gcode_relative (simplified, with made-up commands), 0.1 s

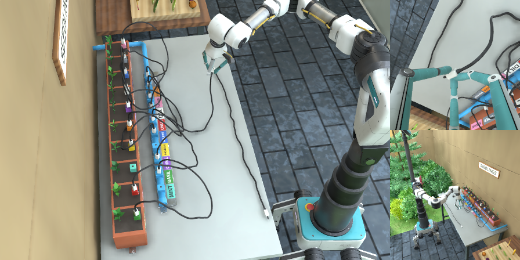R 565 -377 975, 8 -21 -97, 97 23 3, 10, tips 0 -14 197, -6 7 193, -10 4 197. Base. Camera 643 979 2294, 0 -62 -78, -100 1 0

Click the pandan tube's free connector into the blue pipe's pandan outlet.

G91 G1 X3.2 Y26.2 Z3.8 A3.4 B-2.7 C-2.5 S42.3
